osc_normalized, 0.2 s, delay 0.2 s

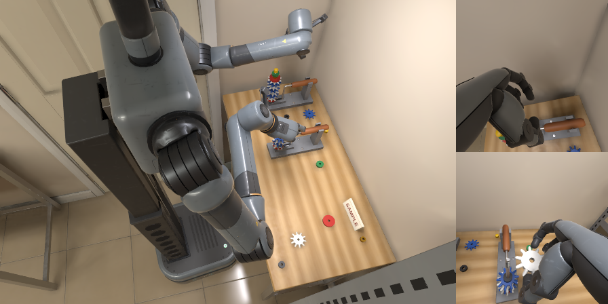R 421 10 234, 19 39 -90, 82 -57 -7, 30, tips 16 15 109, 27 78 109, 6 45 64, -13 42 57. L 588 301 266, 30 -21 -93, 17 -95 26, 17, tips 17 -23 108, 26 -69 109, 6 -44 75, -13 -40 66. Base. Camera 72 -495 1129, 13 47 -87, 95 -30 -2

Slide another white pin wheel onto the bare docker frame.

[0.077, 0.159, -0.024, 0.043, 0.003, 0.001, 0.70, 0.000, 0.000, 0.000, 0.000, 0.000, 0.000, 0.000, 0.000, 0.000, 0.000, 0.000, 0.000, 0.000, 0.000, 0.000, 0.000, 0.000, 0.000, 0.63, 0.000, 0.000, 0.000, 0.000, 0.000, 0.000, 0.000, 0.000, 0.000, 0.000, 0.000, 0.000, 0.000, 0.000, 0.000]
